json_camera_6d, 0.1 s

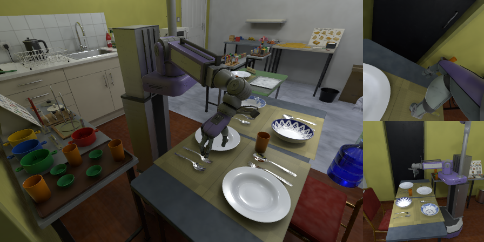R 121 102 658, 4 85 53, -83 32 -45, 77, tips 15 2 122, 24 94 122, 6 94 123, -8 31 79, -18 32 70. Base. Camera 609, -3 -85 -53
{"arm": {"position": [0.121, 0.102, 0.658], "rotation": [0.553, 0.427, -0.715, -0.832, 0.321, -0.452], "gripper": 0.077, "thumb": [0.015, 0.002, 0.122], "index": [0.024, 0.094, 0.122], "middle": [0.006, 0.094, 0.123], "ring": [-0.008, 0.031, 0.079], "little": [-0.018, 0.032, 0.070]}, "base": [0.000, 0.000, 0.000]}

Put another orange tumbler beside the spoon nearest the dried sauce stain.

{"arm": {"position": [0.065, 0.117, 0.638], "rotation": [0.517, 0.441, -0.734, -0.856, 0.291, -0.427], "gripper": 0.077, "thumb": [0.015, 0.001, 0.122], "index": [0.024, 0.094, 0.122], "middle": [0.006, 0.094, 0.123], "ring": [-0.008, 0.031, 0.078], "little": [-0.017, 0.033, 0.070]}, "base": [0.000, 0.000, 0.000]}
